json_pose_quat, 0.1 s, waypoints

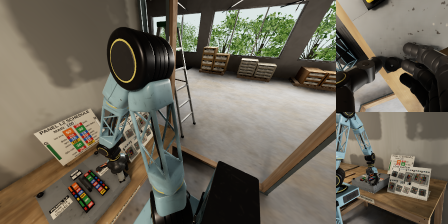R 425 -25 116, 0 -1 -100, 86 -51 0, 32, tips 0 -29 176, 30 26 178, 0 26 178, -30 26 178. Base. Camera -13 129 836, 44 -70 -56, -84 -54 0
{"arm": {"position": [0.425, -0.025, 0.116], "rotation": [0.002, 0.869, 0.495, -0.003], "gripper": 0.032, "thumb": [0.000, -0.029, 0.176], "index": [0.030, 0.026, 0.178], "middle": [0.000, 0.026, 0.178], "ring": [-0.030, 0.026, 0.178]}, "base": [0.000, 0.000, 0.000]}

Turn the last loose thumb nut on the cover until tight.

{"arm": {"position": [0.424, -0.026, 0.115], "rotation": [0.000, 0.797, 0.603, -0.002]}}
